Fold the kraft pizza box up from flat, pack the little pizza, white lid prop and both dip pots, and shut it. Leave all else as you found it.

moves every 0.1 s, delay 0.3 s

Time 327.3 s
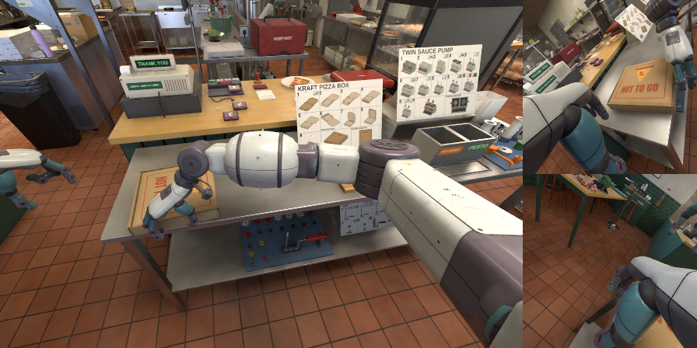C543 R436645343500600500406500465076t521509653i534606655m509607654e569581336 L357612349505600507446509416054t521493653i521391655m508446593e334565213 E489542

R550476499500525500500
R551480501500525500500e557485483
R551482502499525500500e555487481
R551483503499525500500e552488478
R551485503500525500500e550492476
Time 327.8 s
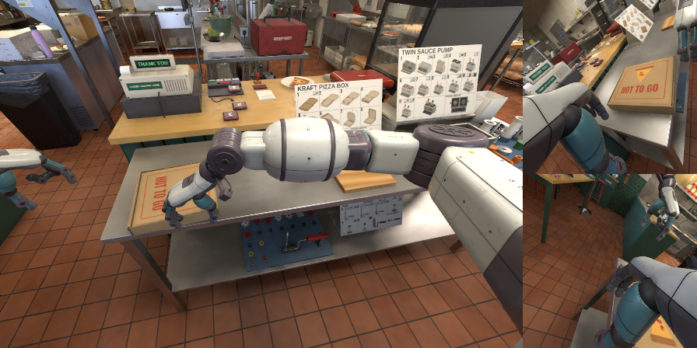C543 R457629340500600501400500501076t521509653i534606655m509607654e593571334 L357612349505600507446509416054t521493653i521391655m508446593e333565213 E489542

R551483504500525500500e547490474
R552485504500526500500e545491473
R552485505500526499500
R553486505500525499500
R553487506500518499500
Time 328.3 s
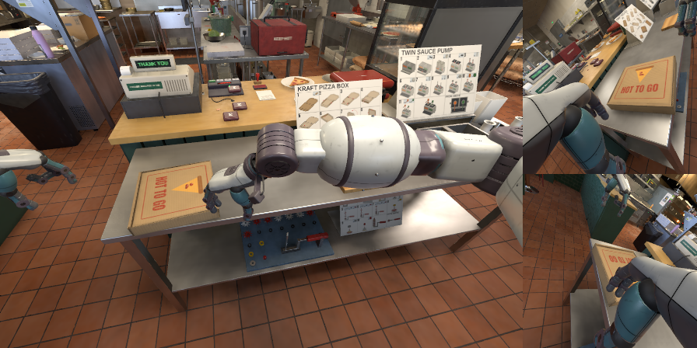C543 R483621341499600500410499544076t521509653i534606655m509607654e619566322 L357612349505600507446509416054t521493653i521391655m508446593e334565213 E489542

R552491507500509499500
R538495505e529487473
R518498503
R503499501
hold
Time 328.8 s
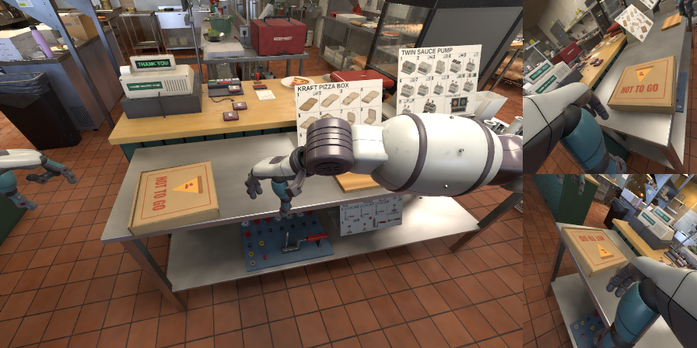C543 R509614344500600501427499569076t521509653i534606655m509607654e640561306 L357612349505600507446509416054t521493653i521391655m508446593e334565213 E489542

hold
hold
hold
R501500500 L501499500
hold
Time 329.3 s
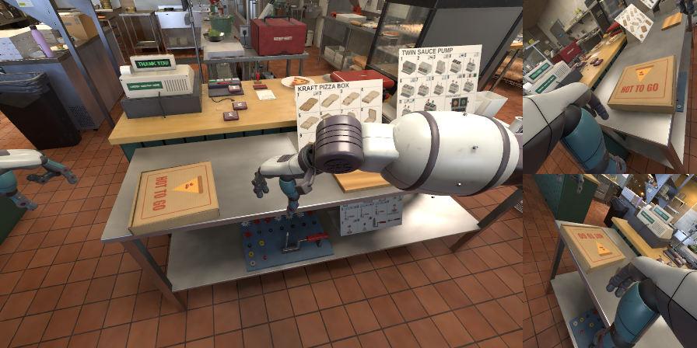C543 R512614344500600500427500569076t521509653i534606655m509607654e644559302 L357612349505600507446509416054t521493653i521391655m508446593e334565213 E489542

R500501501 L500500500
hold
hold
hold
hold
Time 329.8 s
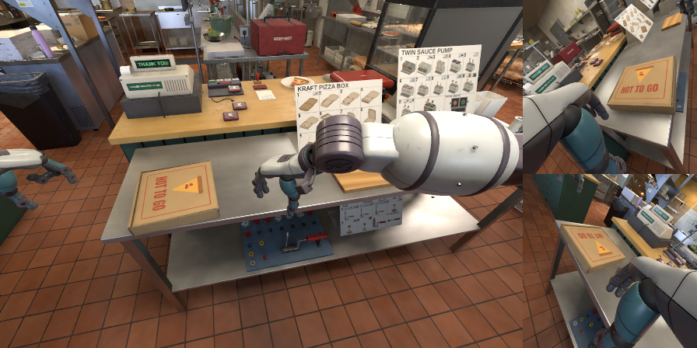C543 R512614344500600500427500569076t521509653i534606655m509607654e644559302 L357612349505600507446509416054t521493653i521391655m508446593e334565213 E489542

L500500500
hold
hold
hold
hold
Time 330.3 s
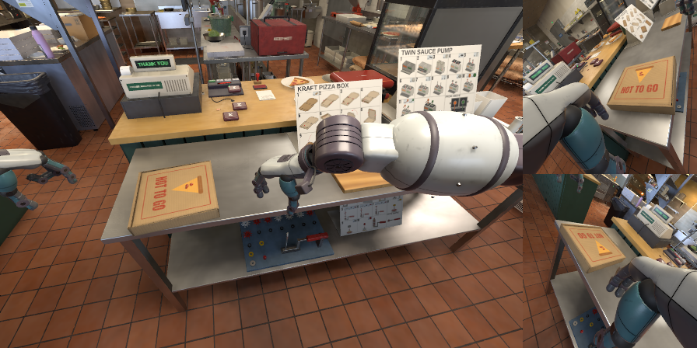C543 R512614344500600500427500569076t521509653i534606655m509607654e644559303 L357612349505600507446509416054t521493653i521391655m508446593e334565213 E489542

hold
hold
hold
hold
hold
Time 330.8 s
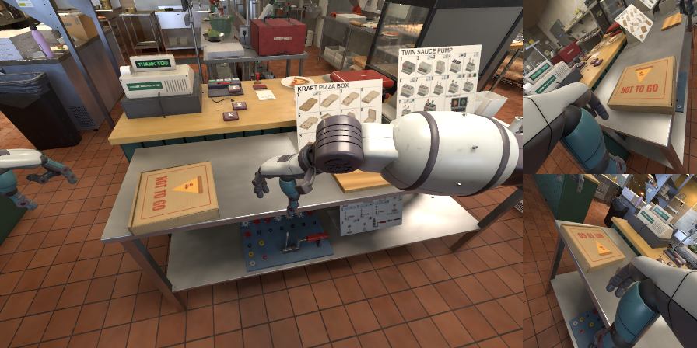C543 R512614344500600500427500569076t521509653i534606655m509607654e644559303 L357612349505600507446509416054t521493653i521391655m508446593e334565213 E489542

done
